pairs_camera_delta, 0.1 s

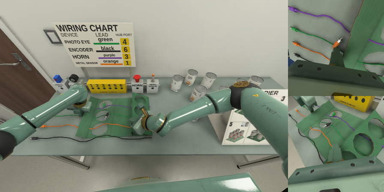R -67 131 570, -64 10 76, 56 -62 55, 0. L -391 114 648, -37 63 69, 93 20 31, 0. Base. Camera 1450, 0 -67 -75

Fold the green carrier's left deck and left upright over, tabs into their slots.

R: position x=+1 y=+6 z=+7 rotation rx=-0.8 ry=+0.7 rz=-0.3 | L: position x=+17 y=-8 z=-7 rotation rx=+0.0 ry=+3.3 rz=-2.9 grip=+1 | base forward=+0 left=+0 turn_left=+0.0
